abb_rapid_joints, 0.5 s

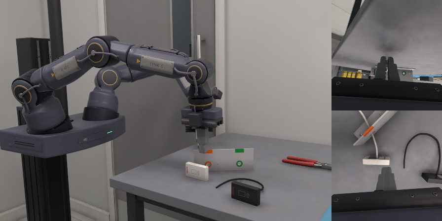R joints -11 73 -16 32 0 77 101, 684 -118 900, 1 8 -100, 100 -8 0, 0. L joints 49 60 44 99 -24 20 -69, 545 167 828, 37 -63 -68, 86 51 0, 4. Torso joints 520. Camera 1070 -971 1158, -51 85 -15, 86 51 -3
T_ROB_R: MoveAbsJ [-11.2,72.6,-15.6,32.0,-0.3,77.0,101.1], vmax, fine, tool0;
T_ROB_R: g_MoveTo 0.0;
T_ROB_L: MoveAbsJ [48.6,60.4,44.1,98.6,-24.1,19.8,-68.5], vmax, fine, tool0;
T_ROB_L: g_MoveTo 4.2;
Set_torso [520.4];

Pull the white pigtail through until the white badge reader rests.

T_ROB_R: MoveAbsJ [-11.3,72.6,-15.6,32.1,-0.3,76.9,101.1], vmax, fine, tool0;
T_ROB_R: g_MoveTo 2.1;
T_ROB_L: MoveAbsJ [51.5,59.9,45.3,99.5,-24.2,20.9,-69.9], vmax, fine, tool0;
T_ROB_L: g_MoveTo 4.7;
